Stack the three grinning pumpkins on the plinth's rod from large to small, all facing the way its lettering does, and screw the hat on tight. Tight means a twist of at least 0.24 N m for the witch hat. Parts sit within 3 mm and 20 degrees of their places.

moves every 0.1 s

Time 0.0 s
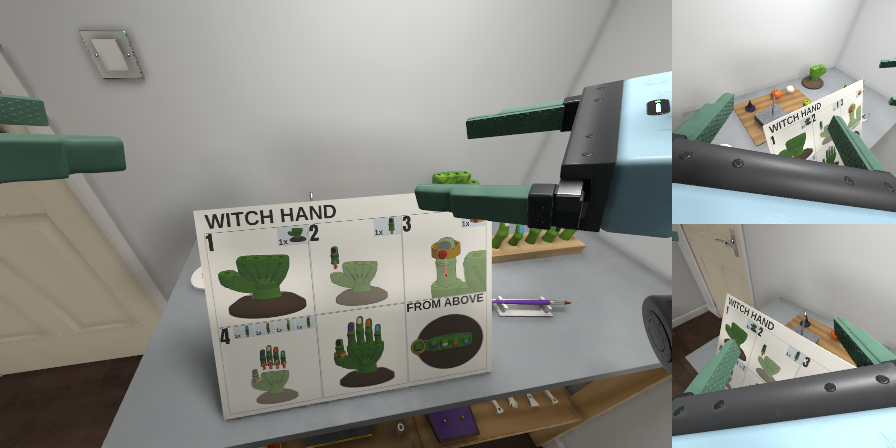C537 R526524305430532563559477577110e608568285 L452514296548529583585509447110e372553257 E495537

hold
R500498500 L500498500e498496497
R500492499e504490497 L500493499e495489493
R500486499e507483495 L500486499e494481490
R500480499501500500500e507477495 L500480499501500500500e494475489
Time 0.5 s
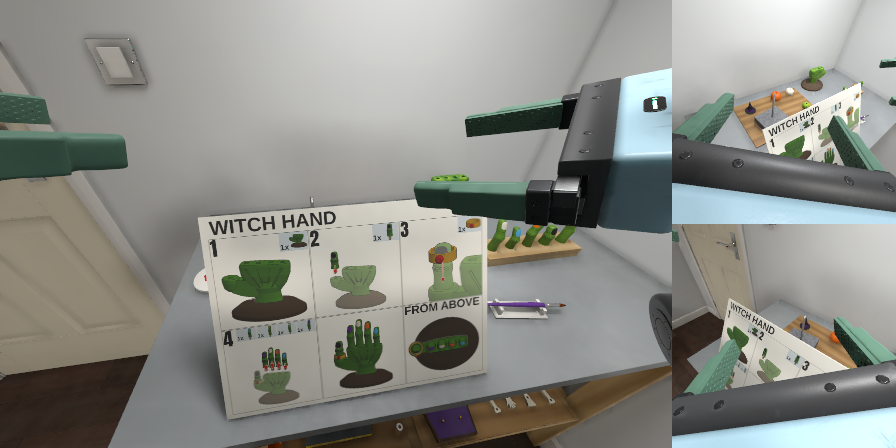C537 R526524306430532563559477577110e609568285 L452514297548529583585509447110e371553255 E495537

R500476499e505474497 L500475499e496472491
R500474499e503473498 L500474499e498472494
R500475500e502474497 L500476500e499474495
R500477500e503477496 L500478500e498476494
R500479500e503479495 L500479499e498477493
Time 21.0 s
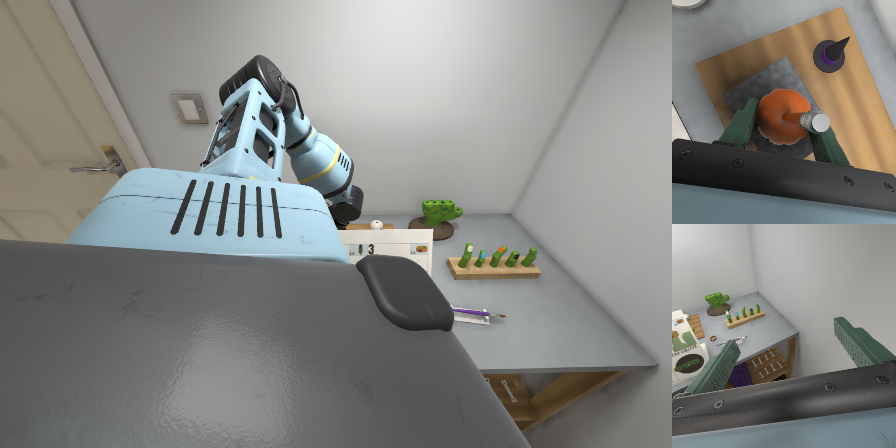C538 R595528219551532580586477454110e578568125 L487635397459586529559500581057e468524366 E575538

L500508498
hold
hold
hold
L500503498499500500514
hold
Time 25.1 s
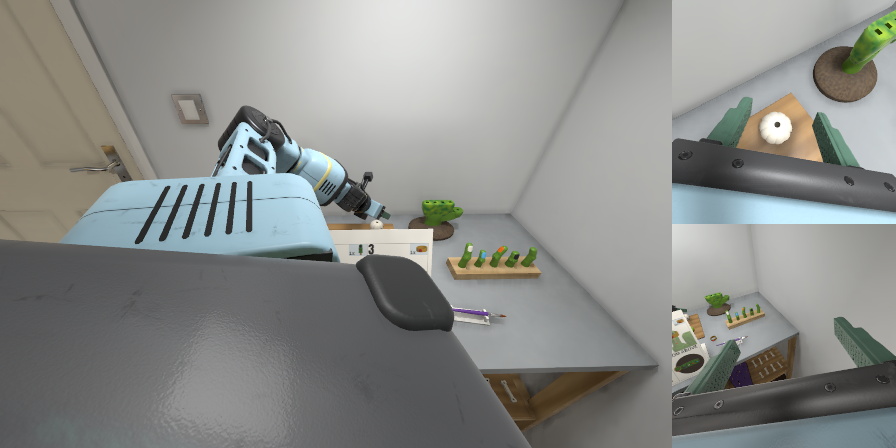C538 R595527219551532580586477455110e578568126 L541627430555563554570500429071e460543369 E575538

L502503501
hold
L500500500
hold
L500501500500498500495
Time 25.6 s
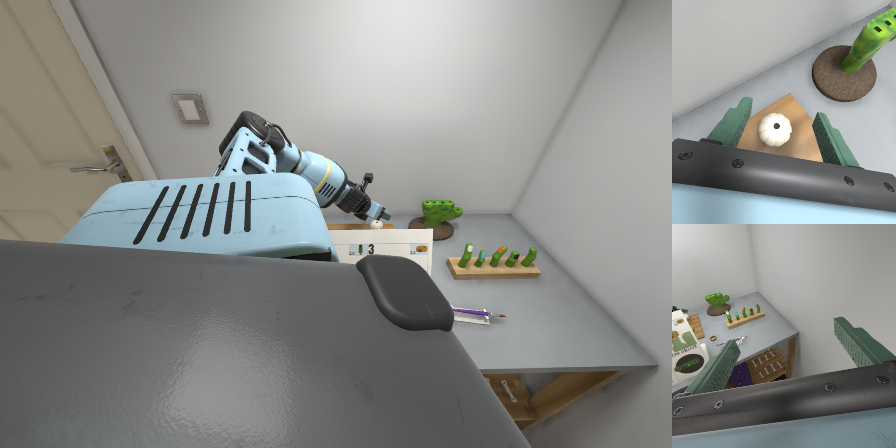C538 R595528219551532580586477454110e578568126 L541628431556562554570500428071e460545369 E575538

L500503501500495500500
L500509502500491500500
L500515503500488500500
L500523503500489500500
L500528501
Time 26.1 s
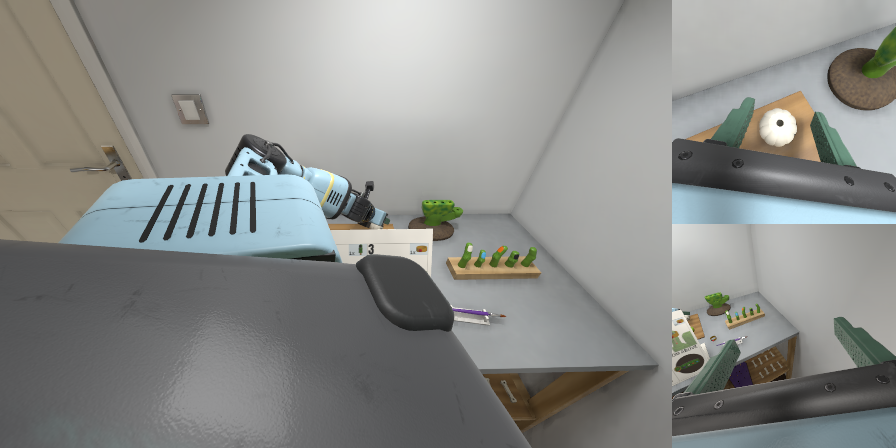C538 R595528219551532580586477454110e578568126 L541637432546563562581500441066e460555368 E575538

L500527500
L500521500
L500513500
L500506500
hold
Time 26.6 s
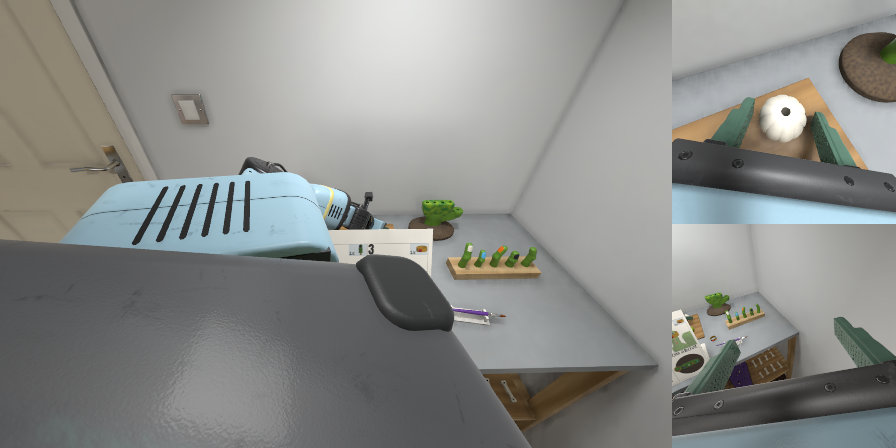C538 R595527219551532580586477454110e578568126 L541645432546563563581500441066e460566367 E575538

hold
hold
L500500500500500500472
hold
hold
hold
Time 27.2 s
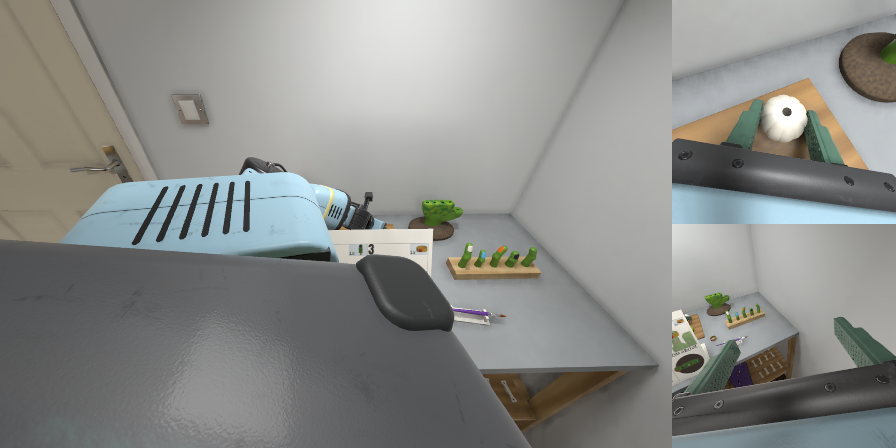C538 R595528219551532580586477454110e578568126 L541645432546563563581500441048e460566367 E575538

hold
hold
L500493500
L500482500
L498469499
L495459496500502500500
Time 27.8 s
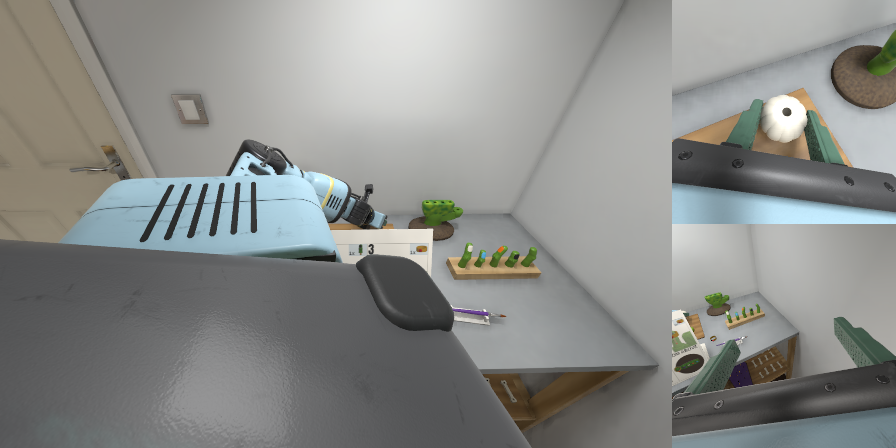C538 R595527219551532580586477454110e578568126 L540635431547562563580500441048e460558368 E575538

L492453492500505500500
L487452487500507501500
L481452485499508501500
L478452485499509500500
L476454483499510500500
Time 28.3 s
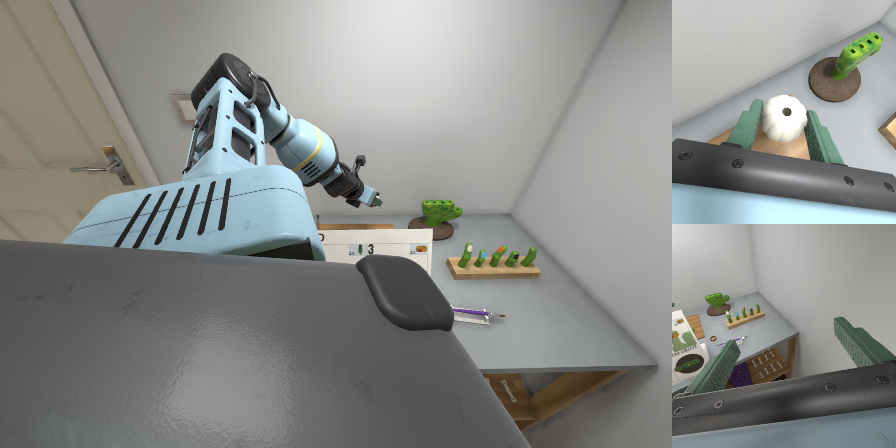C538 R595528219551532580586477455110e578568126 L532609424555562555571500429048e457523364 E575538

L474457480500512500500
L472466478500513500500
L470479476499514500500
L469488474499515500500
L466495472500516500500
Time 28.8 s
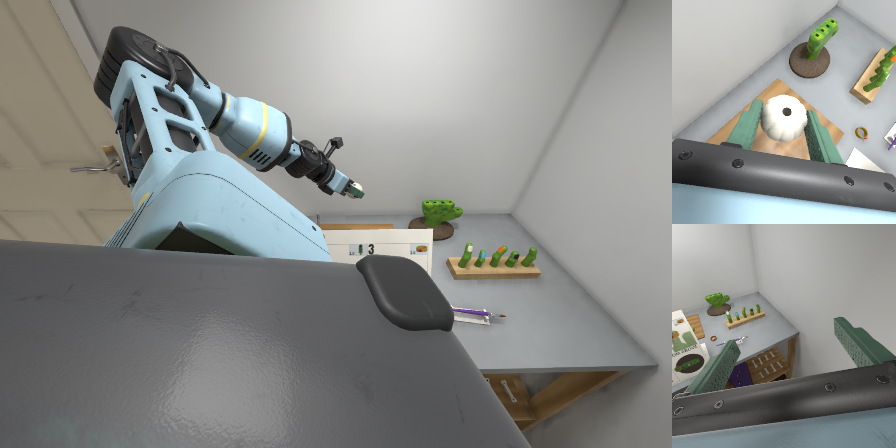C538 R595528219551532580586477455110e578568126 L515595411567563540551500414048e433515351 E575538

L464500470500517500500e453519472
L464503468499518500500e459519472
L465503468499518500500e465518472
L471503474500515500500e474515477
L479502482500511500500e484510484
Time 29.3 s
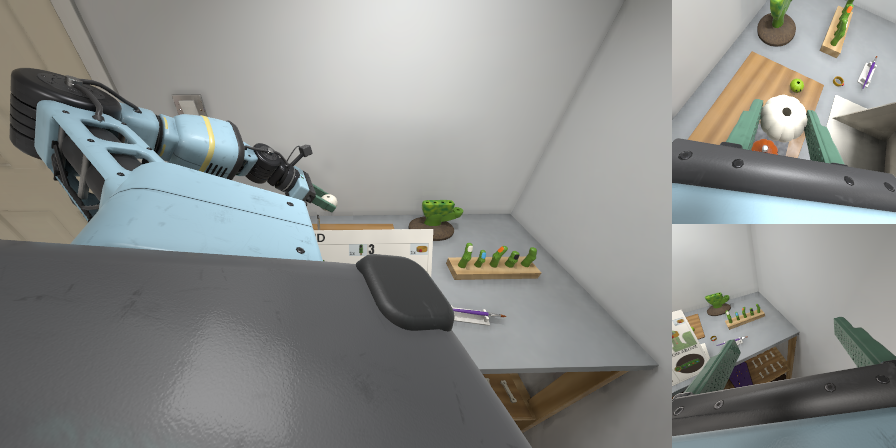C538 R595528219551532580586477455110e578568126 L498596396576563519524501403048e412524336 E575538

L489501491499506500500
L497501497
hold
hold
L494503504
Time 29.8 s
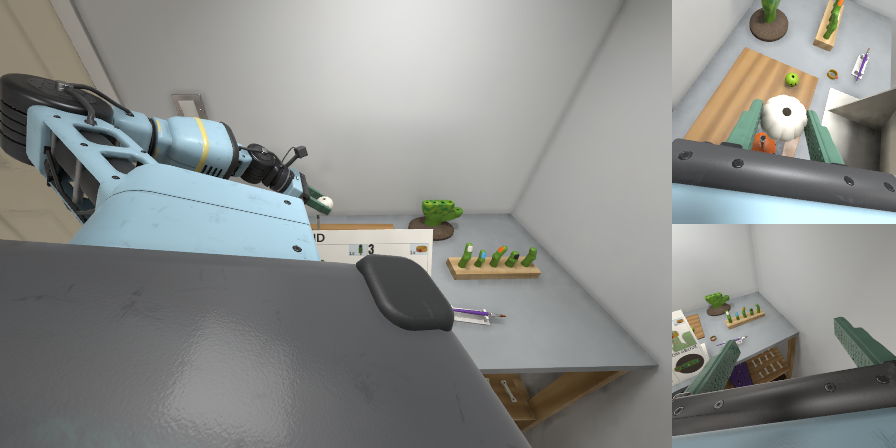C538 R595528219551532580586477454110e578568126 L495597395576563516521500402048e410525334 E575538

L489506508
L489507508
L491507506
L495508503
L499508501
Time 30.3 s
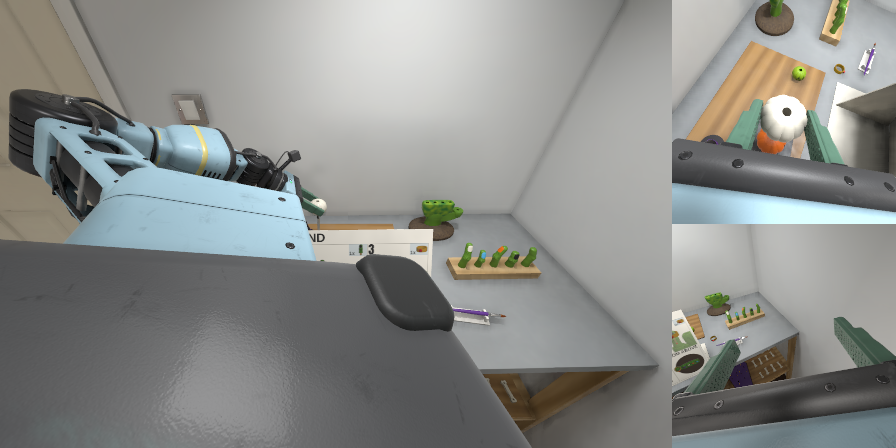C538 R595528219551532580586477455110e578568126 L491601398576563516521500402048e409529334 E575538

L500509500
L500510500
L500514499
L500515500
L500510500
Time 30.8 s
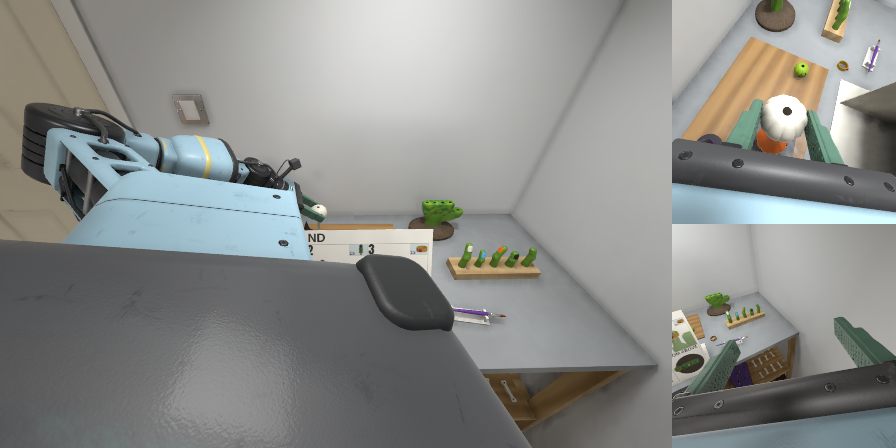C538 R595528219551532580586477454110e578568126 L491606399577562517521500402049e409534336 E575538

hold
hold
hold
L501501501
L500493500
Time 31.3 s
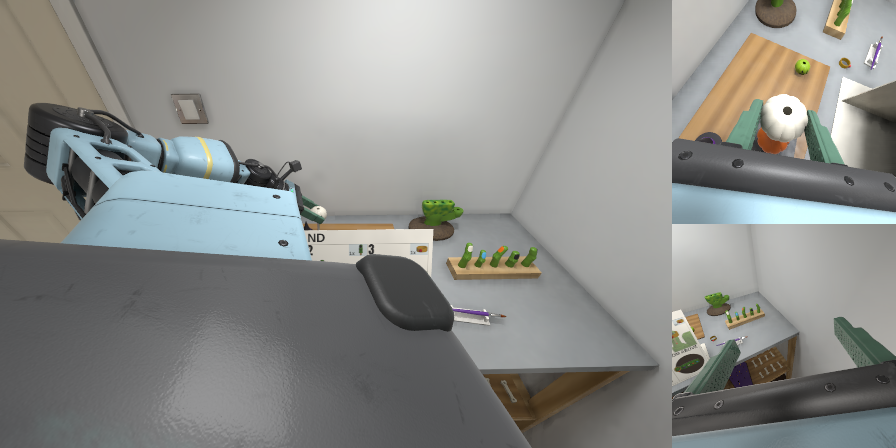C538 R595528219551532580586477455110e578568126 L491607398576563516521500402048e410534336 E575538

hold
L499498499
L499500499
L500500499
L502500499
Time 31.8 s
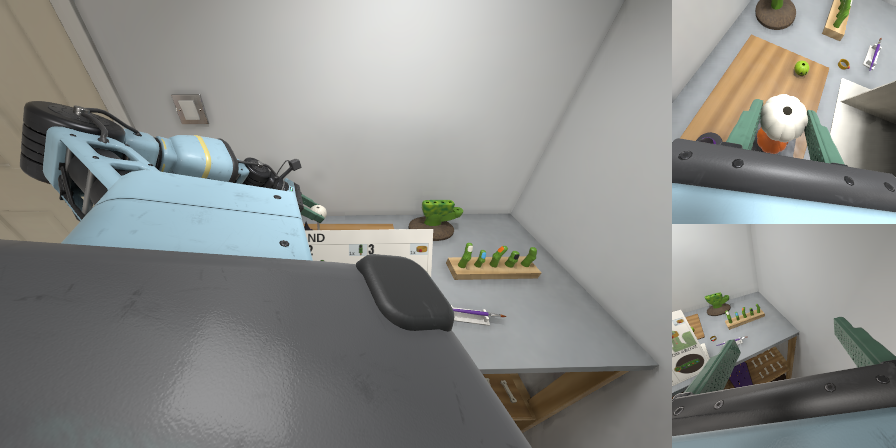C538 R595528219551532580586477455110e578568126 L491606398576563516521500402048e409533335 E575538

L502500500
L501500501
L500501501
L500503500
L500504499
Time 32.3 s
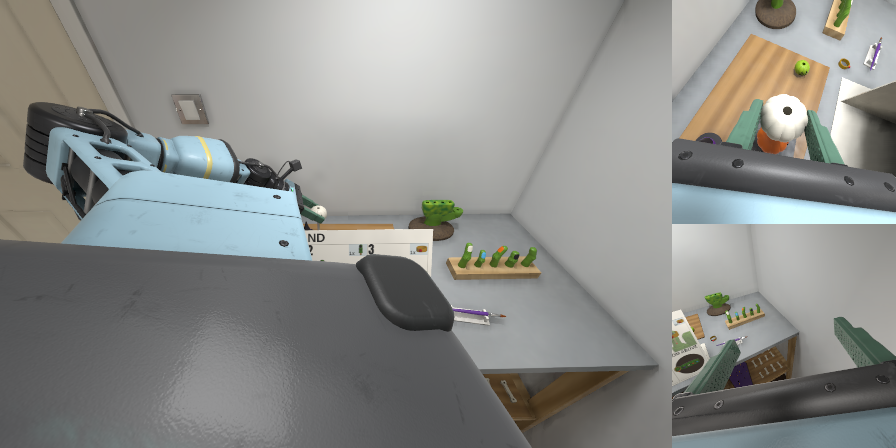C538 R595528219551532580586477455110e578568126 L491607398576563516521500402048e409533336 E575538

hold
hold
hold
L500510500
L500521500
L500530500
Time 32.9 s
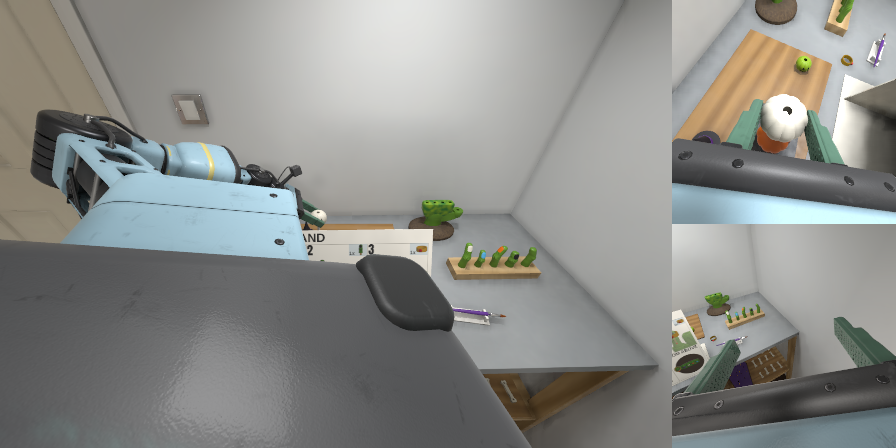C538 R595528219551532580586477455110e578568126 L491612398576563516521500402048e409537337 E575538

L501534499
L501528499
L501519499500501500500
L501510499
hold
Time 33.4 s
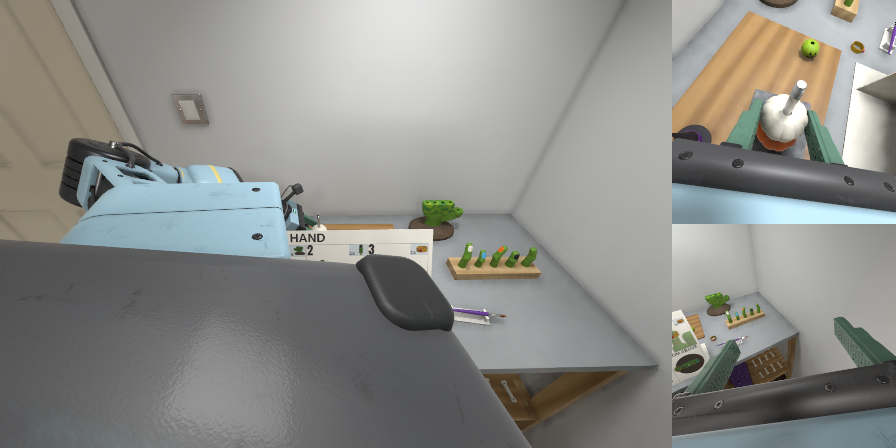C538 R595528219551532580586477454110e578568126 L491624399577562516521500402048e410546339 E575538

L500502499500500501500
hold
L500502499500500501514
hold
hold
hold
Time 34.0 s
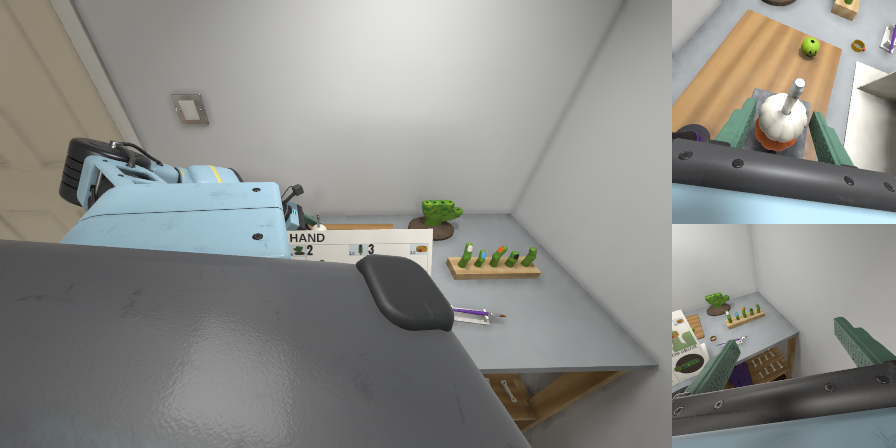C538 R595528219551532580586477454110e578568126 L491625398576563516521500402062e410546339 E575538

L498498500
L491493499
L483487497
L476479494
L475471493500502500500
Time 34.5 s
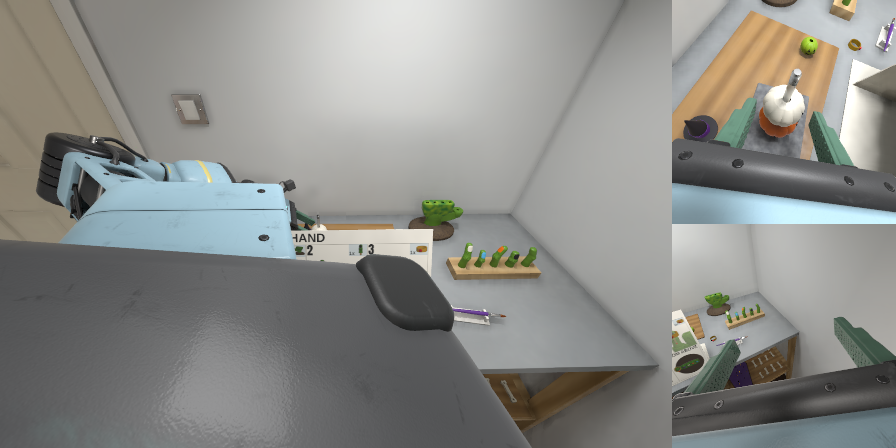C538 R595528219551532580586477454110e578568126 L484619397576563516521500402062e407542334 E575538

L486461495499504500500
L502456498499507500500
L520460500500510500500
L535469501500512500500
L546482501500513501500
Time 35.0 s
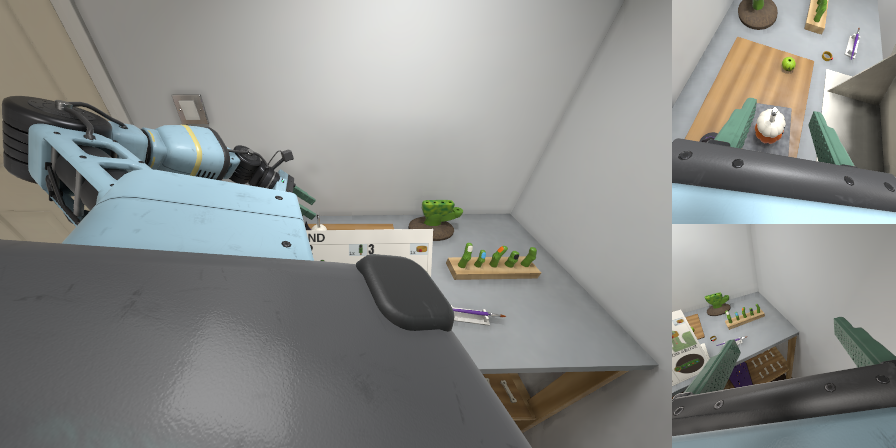C538 R595528219551532580586477454110e578568126 L488598395577563505506500400062e409530334 E575538

L550492501500513501500
L551500501500513500500
L550507502500513500500
L548515502500512500500
L546521501500512501500
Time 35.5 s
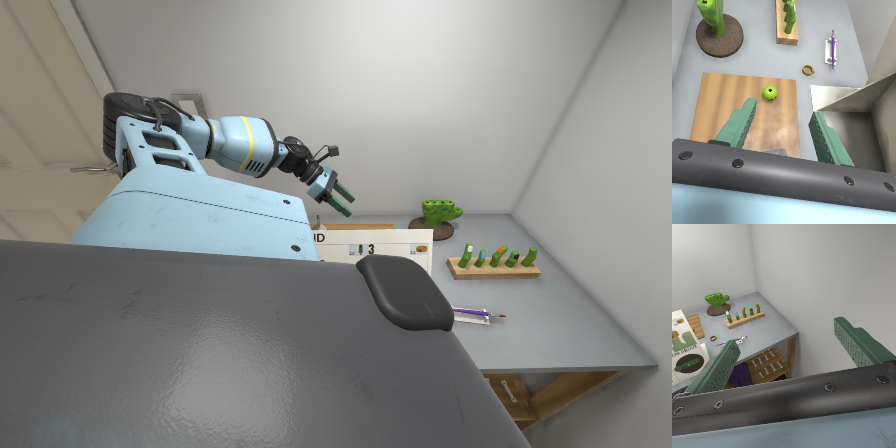C538 R595528219551532580586477454110e578568126 L516600396575564485481500402062e426534352 E575538

L542527501500511501500
L538533500500511500500
L535537500501510500500
L533538501501510501500
L529536501501509501500
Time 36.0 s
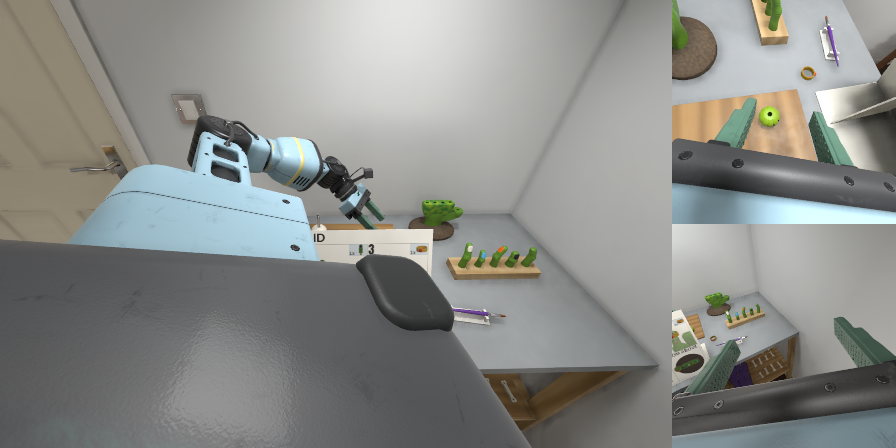C538 R595528219551532580586477454110e578568126 L537618396570565470461500408062e448546366 E575538

L525531500500507500500
L518523500500505500500
L511514500501503500500
L504506500501501500500
hold
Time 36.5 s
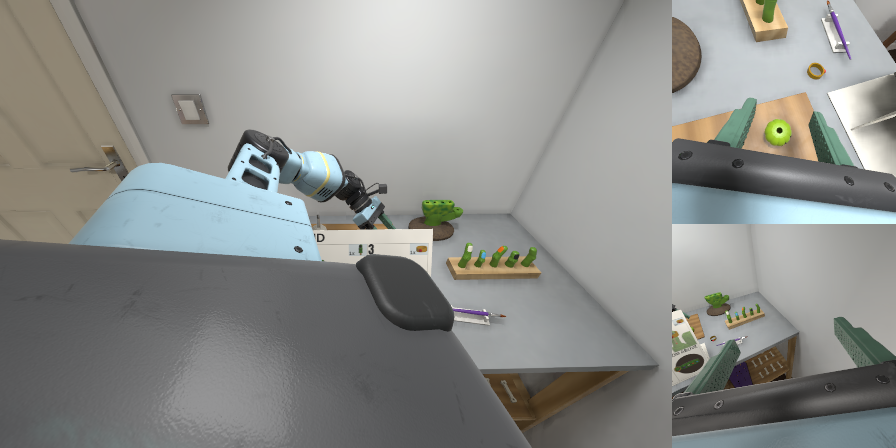C538 R595528219551532580586477454110e578568126 L546628396567565465453500412062e461553369 E575538

hold
hold
L499511500500500500495
L498522499
L498529498
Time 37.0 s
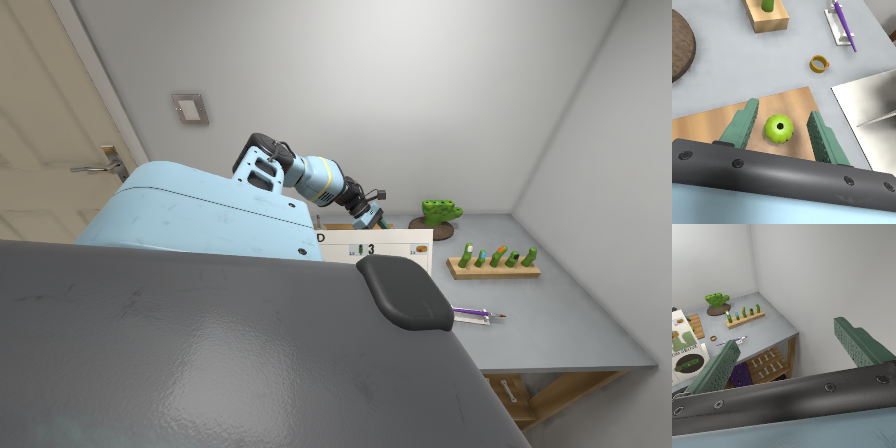C538 R595528219551532580586477454110e578568126 L545635396567565465453500412057e463555369 E575538

L499530499
L499526500
L499518500
L500509500
hold
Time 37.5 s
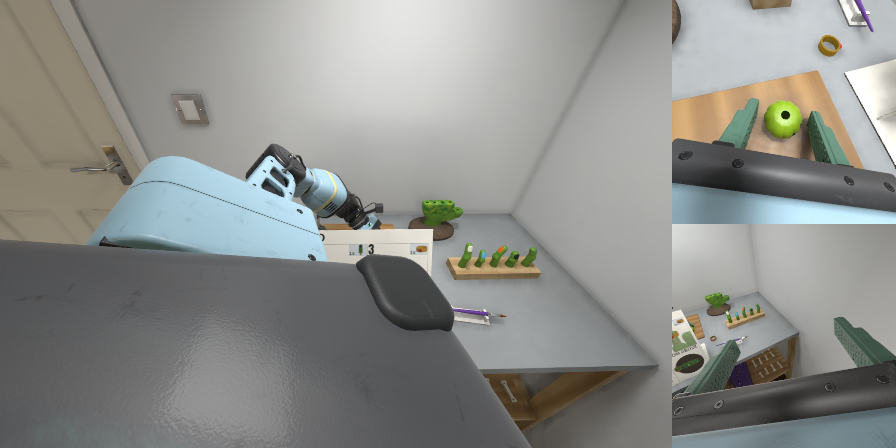C538 R595528219551532580586477454110e578568126 L545645395567565465453500412057e469561369 E575538

hold
hold
L500500500500500500472
hold
hold
hold
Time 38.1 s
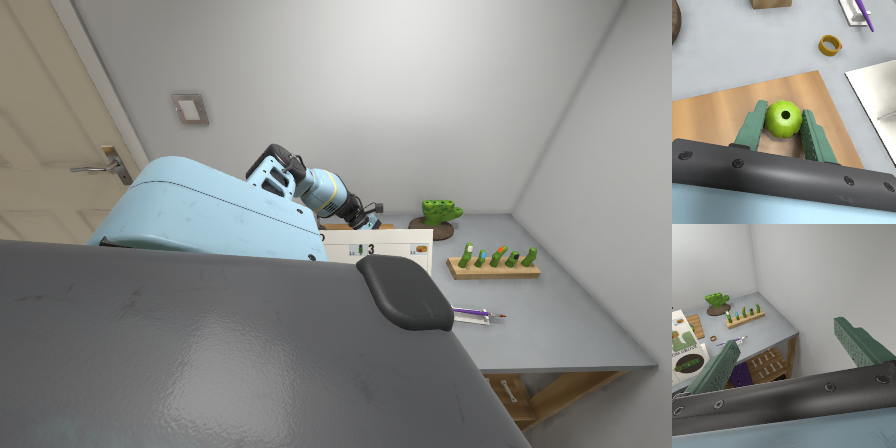C538 R595528219551532580586477454110e578568126 L545645395567566465453500412039e469561369 E575538

hold
hold
L500494500
L500484500
L498472501500499500500
L495462500500497500500
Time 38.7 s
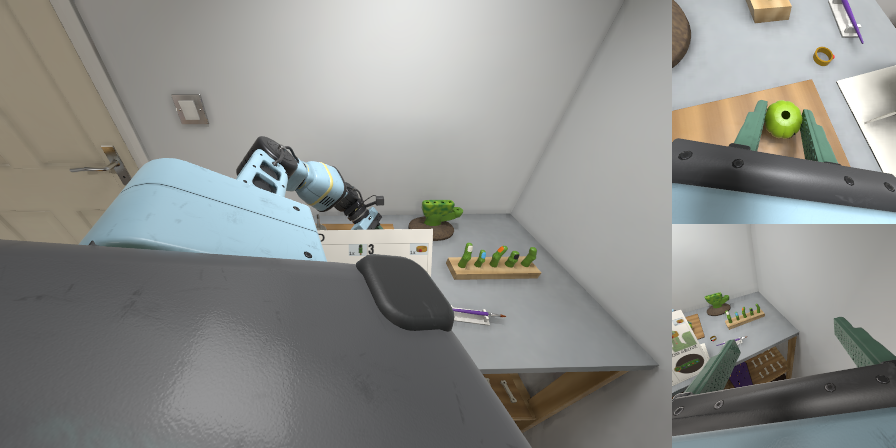C538 R595528219551532580586477454110e578568126 L544636396567566466454500411039e465557369 E575538

L490455501500493500500
L483454502500488500500
L478455502500484500500e451475485
L477455502499483500500
L476457502499483500500
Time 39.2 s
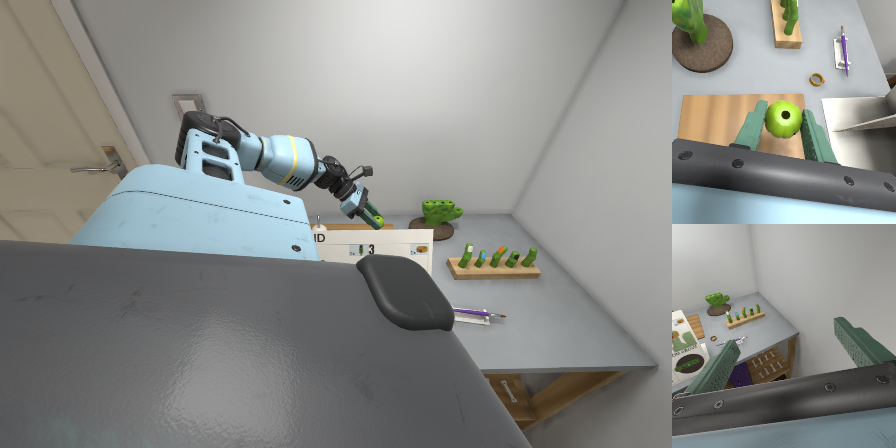C538 R595528219551532580586477455110e578568126 L534611397574566484479500402039e442543363 E575538

L474462502500483500500
L472467503500482500500
L471474503500482500500
L470481503500482500500
L469487503500482499500
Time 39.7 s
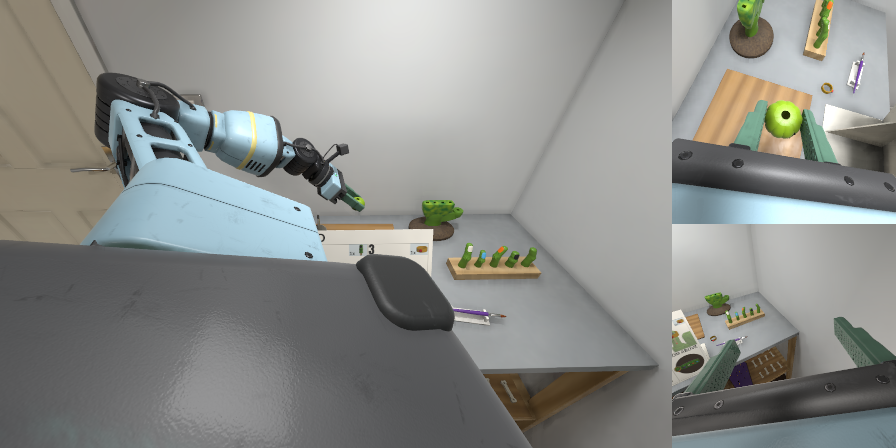C538 R595528219551532580586477454110e578568126 L518597398575566510513500401039e425527350 E575538

L469493502500483499500
L468497502500483500500
L468500502500482501500
L470500502500482500500
L474501502500482500500
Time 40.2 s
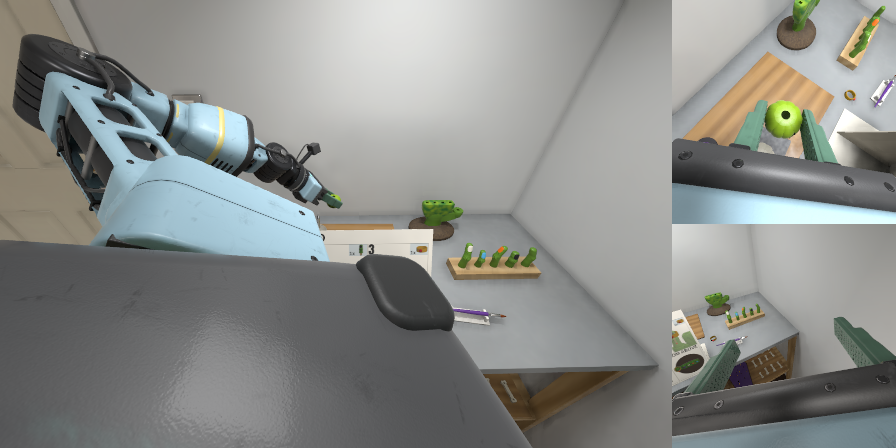C538 R595528219551532580586477454110e578568126 L501595400567565534546500411039e418517338 E575538

L479502503500483500500
L486503503500486500500
L492502502500490501500
L496501501500494501500
L498501500
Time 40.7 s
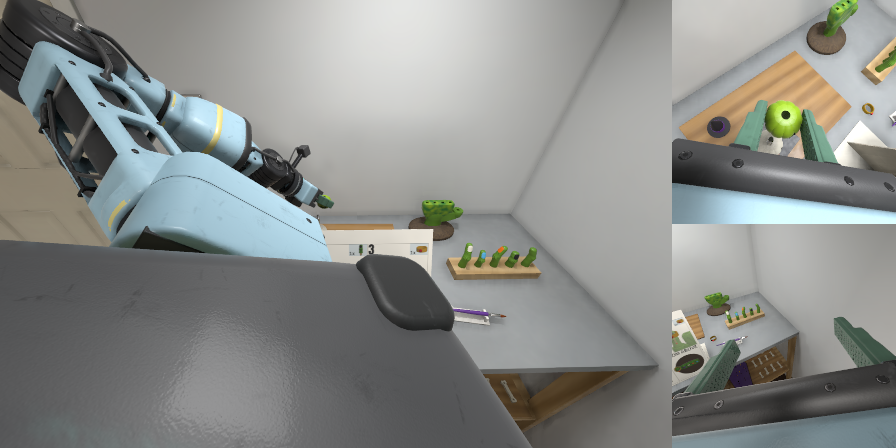C538 R595528219551532580586477454110e578568126 L495597400559566547563500422039e420509336 E575538

hold
hold
hold
L496503499
L491506497
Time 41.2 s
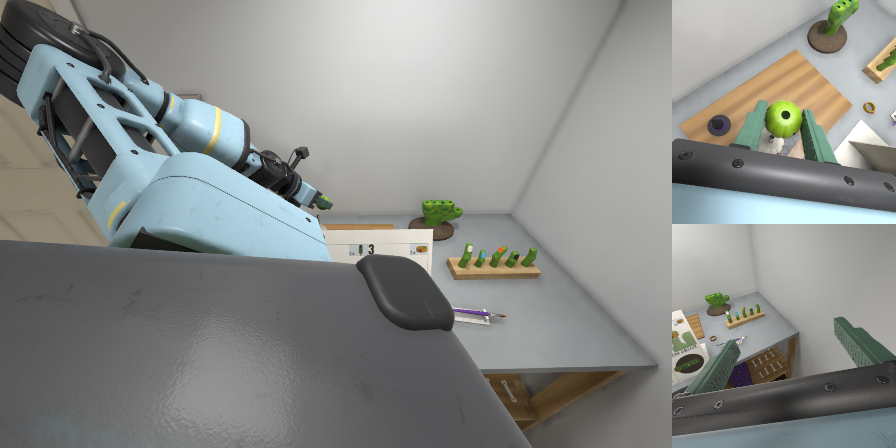C538 R595528219551532580586477455110e578568126 L493598400559566547562500422039e419510336 E575538

L489507497
L491508497
L496509498
L499509499
L500509500
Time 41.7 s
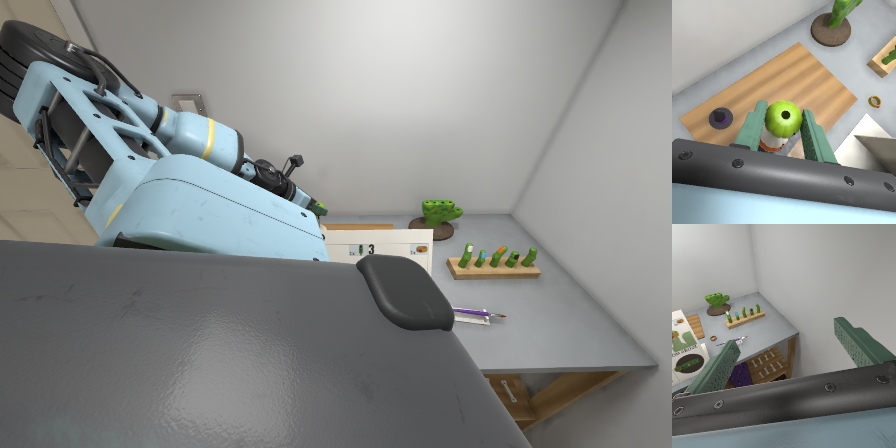C538 R595528219551532580586477455110e578568126 L490602399559566547562500422039e416514335 E575538

L500509500
L500513500
L500515500
L500510500
hold
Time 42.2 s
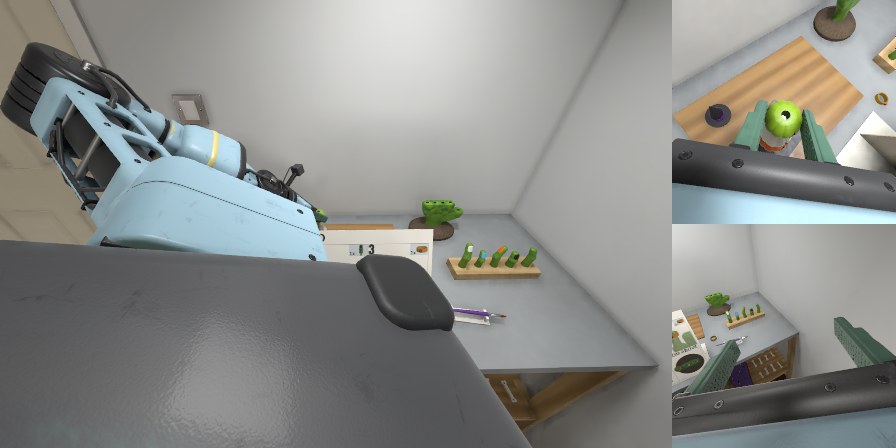C538 R595528219551532580586477455110e578568126 L490608399559566547563500422039e416519337 E575538

hold
hold
L500509500
L500517500
L501518500
L501513500
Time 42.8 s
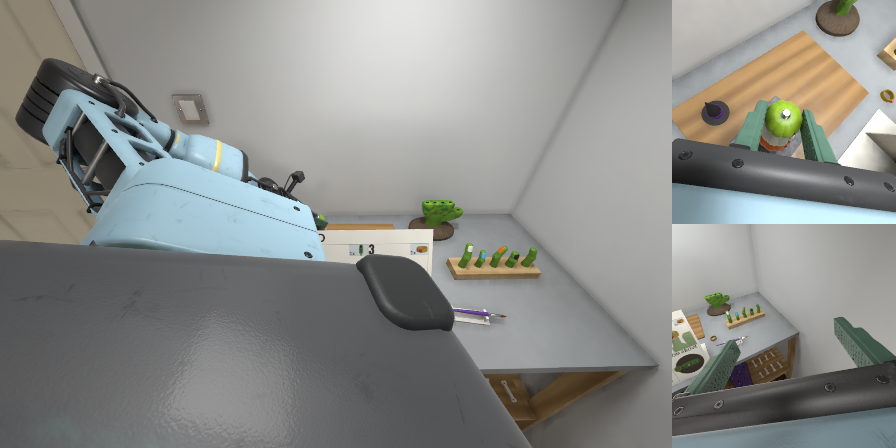C538 R595528219551532580586477455110e578568126 L491614399559566547563500422039e415523339 E575538

L501507499
L500505499500500500500
hold
hold
L501505499499500501515
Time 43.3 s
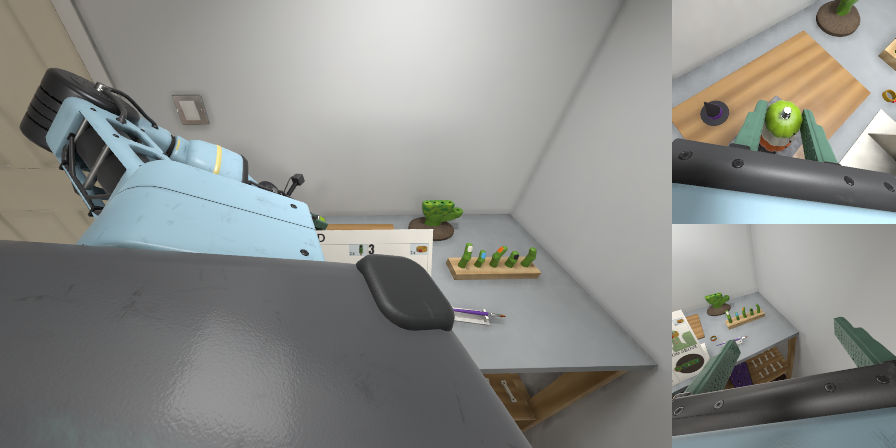C538 R595528219551532580586477454110e578568126 L490614400559565548563500422039e414525339 E575538

hold
hold
hold
L499497500
L499488500
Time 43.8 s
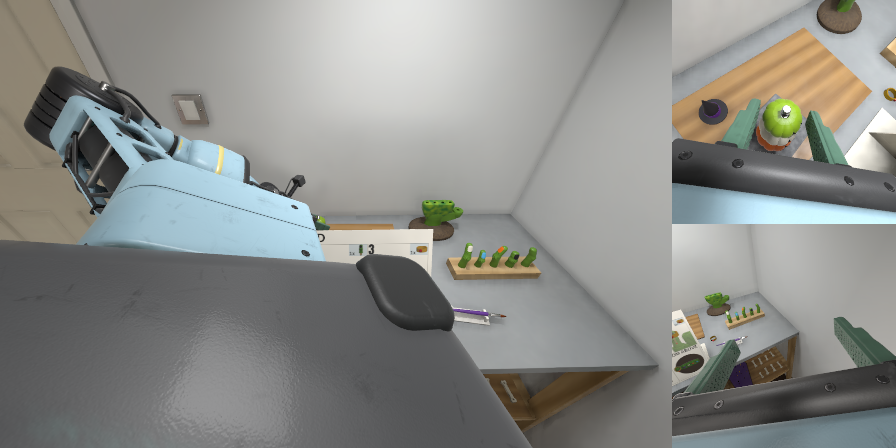C538 R595528219551532580586477454110e578568126 L491615399559566547563500422054e415525340 E575538

L500478501
L502470504499502501500
L504469508497504504500
L508486515495507508500
L512506521493510511500
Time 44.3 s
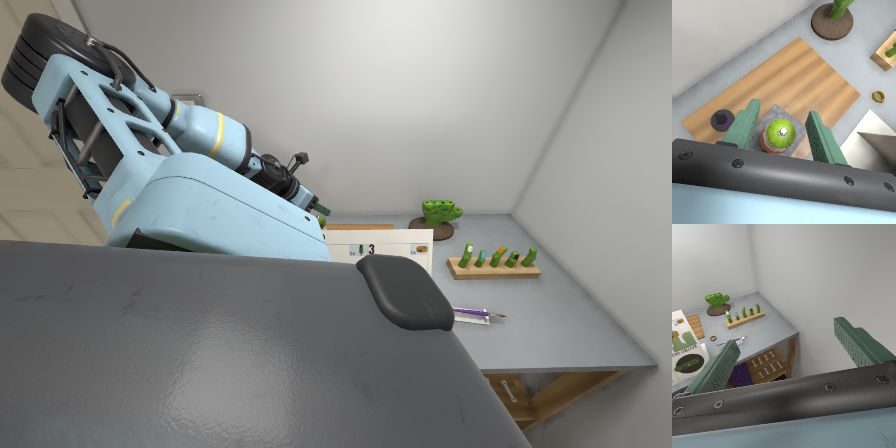C538 R595528219551532580586477454110e578568126 L492603403557571541558501418054e422512340 E575538

L512517523492512512500
L508519522492512513500
L503518521493512513500
L498518519494512514500
L494518518495512514500
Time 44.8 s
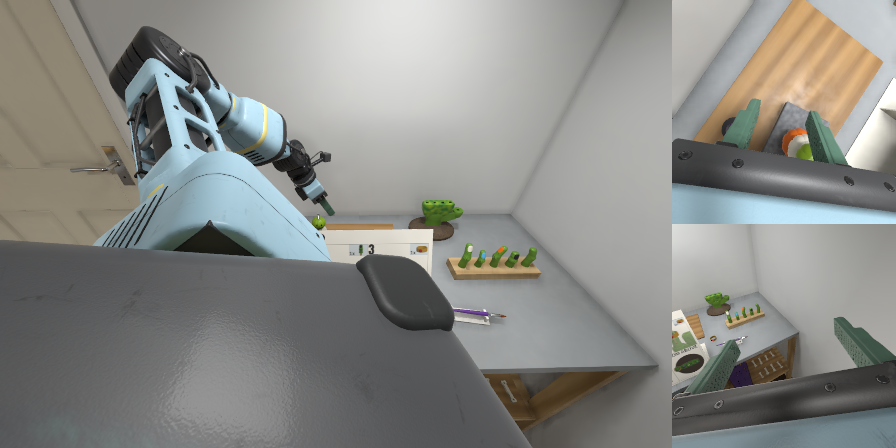C538 R595528219551532580586477454110e578568126 L496613414544588518537500407054e439516355 E575538

L490518517496511514500
L485518516496511514500
L481517515496512515500
L477517513497512515500
L474517512498511514500
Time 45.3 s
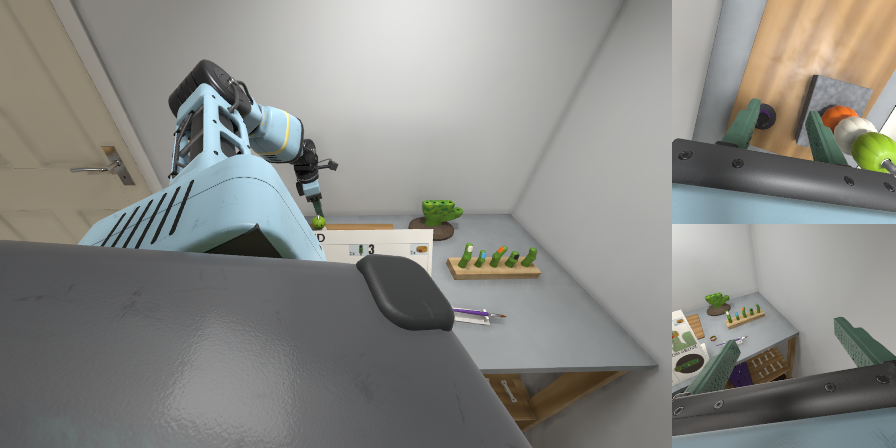C538 R595528219551532580586477454110e578568126 L488623423521598503515500401054e450526363 E575538

L473515511499511514500
L474513510499510513500
L479511507499508510500
L486507505500505506500
L493503502500502503500
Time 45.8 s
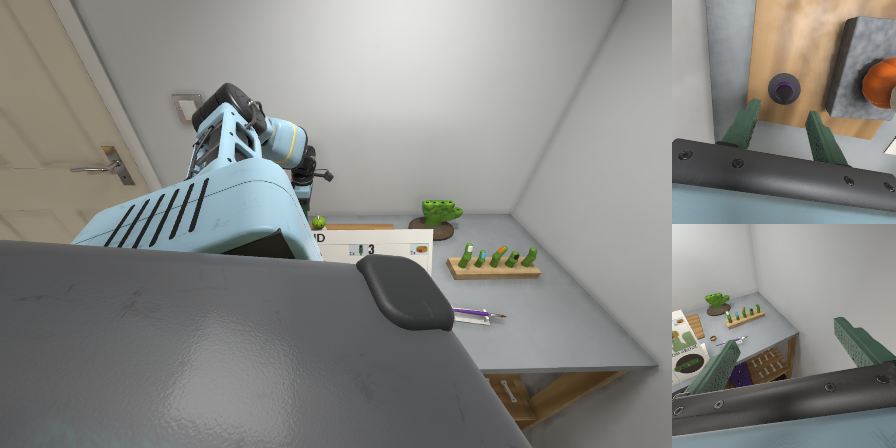C538 R595528219551532580586477455110e578568126 L476629427501600500498500400054e454533366 E575538

hold
hold
hold
L502511500500500500490
L503524499
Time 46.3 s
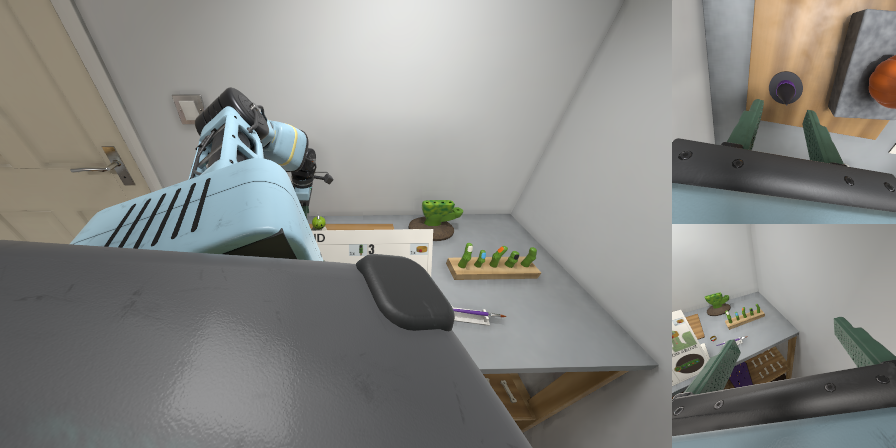C538 R595528219551532580586477454110e578568126 L476633427500600500498500400044e454535366 E575538

L503533499
L502535500
L501529499
L500520499
L500510500
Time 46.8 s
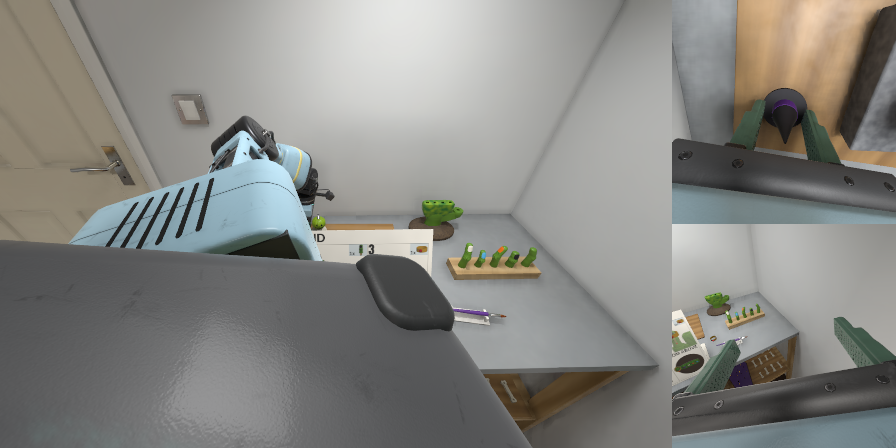C538 R595528219551532580586477454110e578568126 L476648427500600500498500400044e457547368 E575538

hold
hold
hold
L500500500500500500472
hold
hold
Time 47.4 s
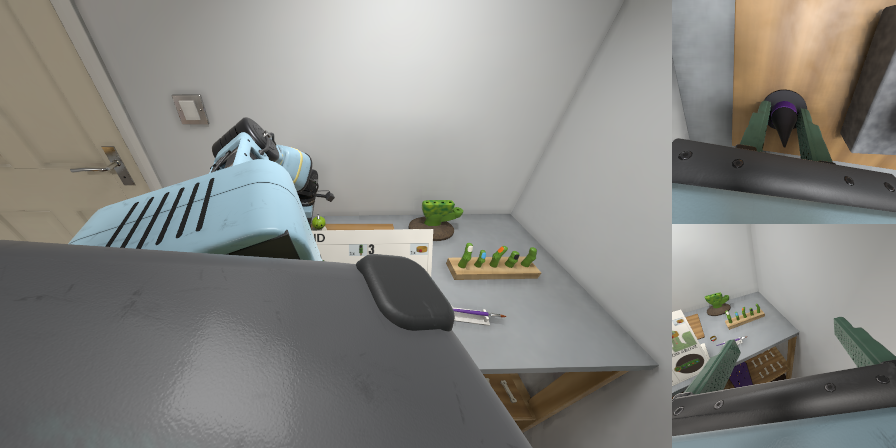C538 R595528219551532580586477454110e578568126 L477648427500600500498500400029e457548368 E575538

hold
L500498500
L500489500
L500478500
L501467495
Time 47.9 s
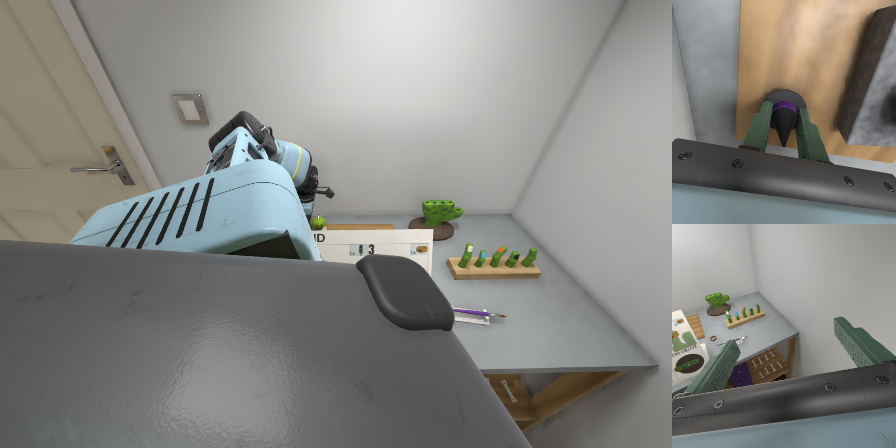C538 R595528219551532580586477454110e578568126 L476643427500600500498500400028e456543368 E575538

L503460490
L504457482
L505457476
L505456475
L505455477
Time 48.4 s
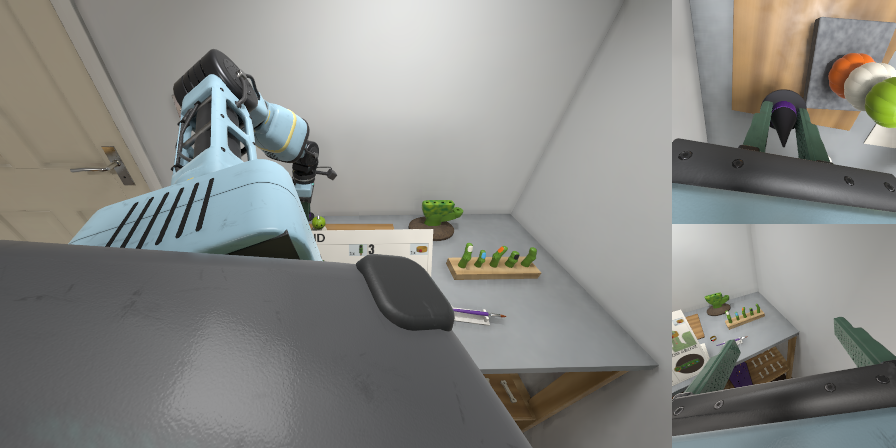C538 R595528219551532580586477454110e578568126 L479620417500600500498500400028e452519361 E575538

L505454479
L505455479
L506462474
L507472470
L506486472
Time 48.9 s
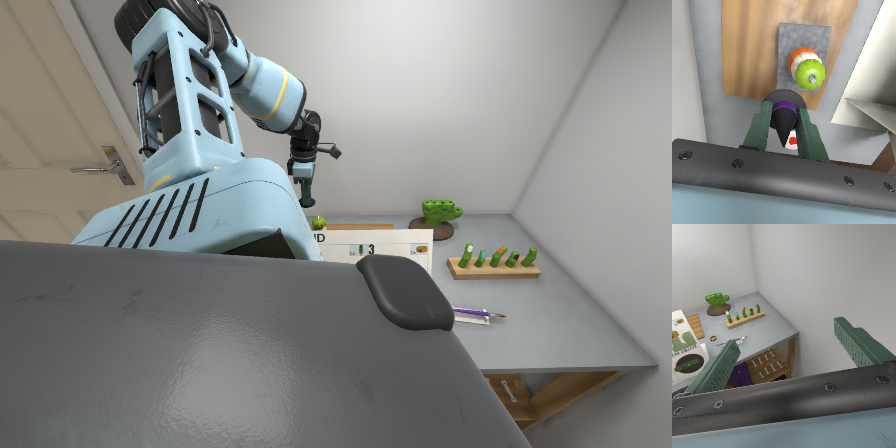C538 R595528219551532580586477454110e578568126 L481599403500600500498500400028e449499349 E575538

L505497479
L503501489
hold
hold
hold
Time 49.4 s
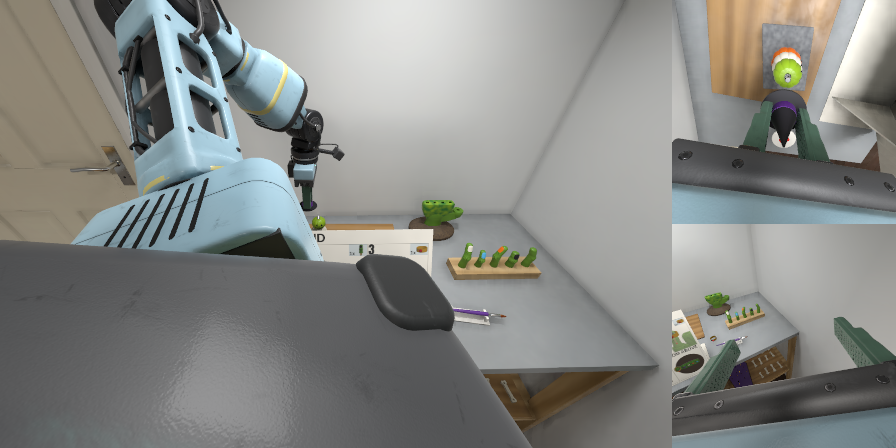C538 R595528219551532580586477454110e578568126 L483598397500600499498499400028e449496346 E575538

L508504500
L517507501
L518509501
L514508501501500500500
L508508501
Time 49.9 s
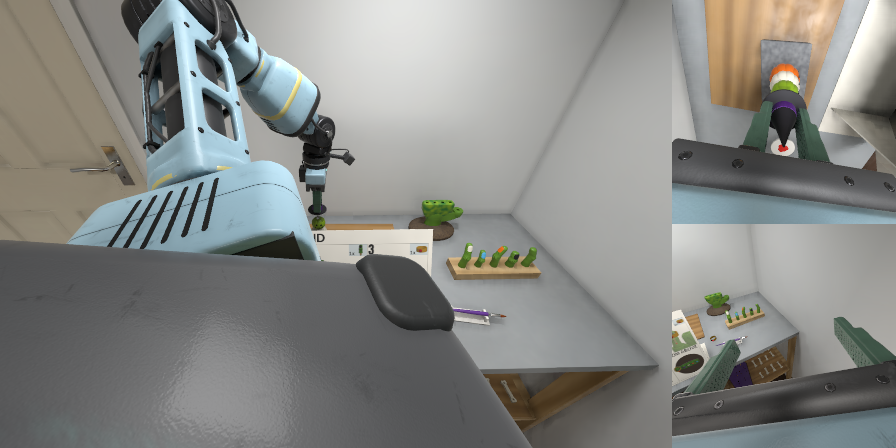C538 R595528219551532580586477454110e578568126 L490601398500600500498500400028e453498350 E575538

L502509500
L500509500
L500509500
L500509500
L500508500
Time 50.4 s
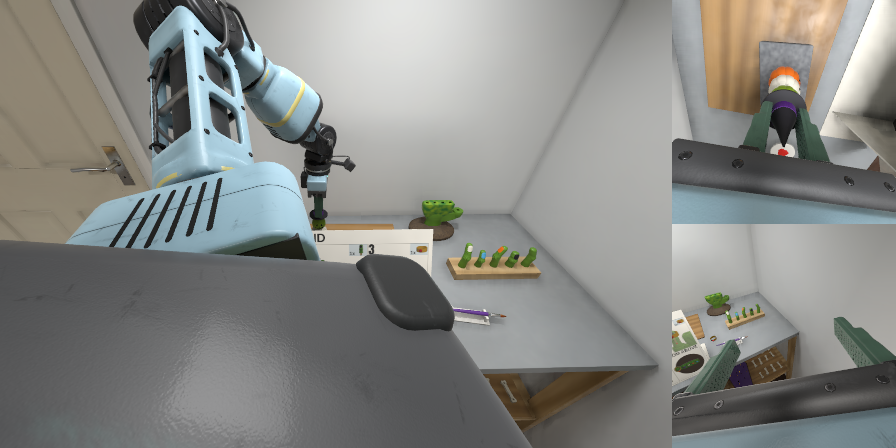C538 R595528219551532580586477454110e578568126 L490606398500600500498500400028e454500352 E575538

L500507500
hold
hold
hold
L501501501
